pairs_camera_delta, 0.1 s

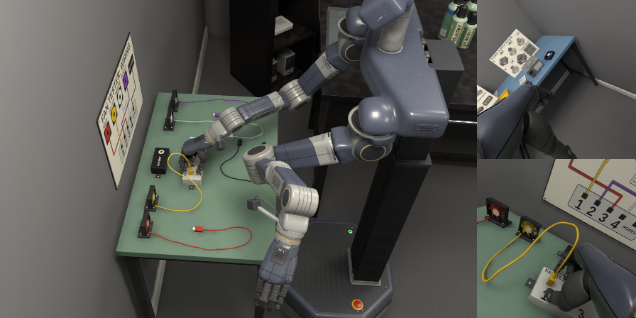R -162 36 1711, -13 81 57, -99 -12 -6, 18, tips 15 24 124, 15 70 125, 6 44 73, -10 40 65, -21 38 58. L 75 302 1206, 0 66 75, 43 -68 60, 96, tips 15 12 123, 21 -106 124, 4 -106 125, -13 -107 122, -28 -104 102. Base. Camera 1358, 0 -66 -75

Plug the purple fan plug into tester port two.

R: position x=+1 y=-6 z=+0 grip=-1 thumb thumb_x=+1 thumb_y=+0 thumb_z=+0 index index_x=+0 index_y=+0 index_z=+0 middle middle_x=+0 middle_y=+0 middle_z=+1 ring ring_x=+0 ring_y=+0 ring_z=+1 little little_x=+0 little_y=+0 little_z=+2 | L: position x=+0 y=+0 z=+0 | base forward=+0 left=+0 turn_left=+0.0
